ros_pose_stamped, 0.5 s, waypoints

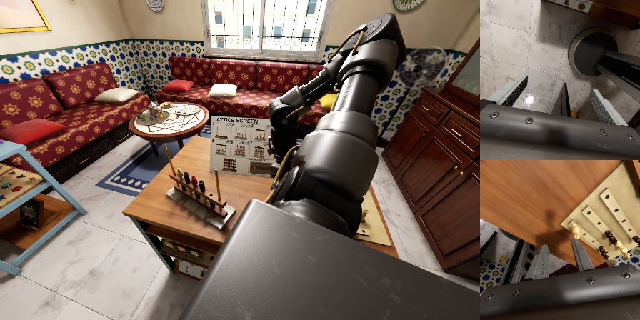R 131 -530 949, -29 12 -95, -38 -93 -1, 40. L 376 88 1078, 0 0 -100, -97 -22 0, 110. Base. Head -62 40. Camera 90 -75 1443, 36 -68 -64, -88 -47 0
right_pose: {position: {x: 0.1313, y: -0.5302, z: 0.9486}, orientation: {x: -0.969, y: 0.189, z: 0.157, w: 0.033}}
right_gripper: {position: 0.0402}
left_pose: {position: {x: 0.3759, y: 0.0875, z: 1.0785}, orientation: {x: -0.782, y: 0.623, z: -0.001, w: 0.000}}
left_gripper: {position: 0.1100}
base: {forward: 0.0000, left: 0.0000, turn_left: 0.000}
head: {pan: -1.077, tilt: 0.696}

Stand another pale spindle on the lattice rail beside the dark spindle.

right_pose: {position: {x: 0.0532, y: -0.5449, z: 0.8751}, orientation: {x: -0.968, y: 0.180, z: 0.169, w: 0.032}}
left_pose: {position: {x: 0.3762, y: 0.0874, z: 1.0783}, orientation: {x: -0.782, y: 0.623, z: -0.001, w: 0.000}}
base: {forward: 0.0000, left: 0.0001, turn_left: 0.000}
head: {pan: -1.076, tilt: 0.697}
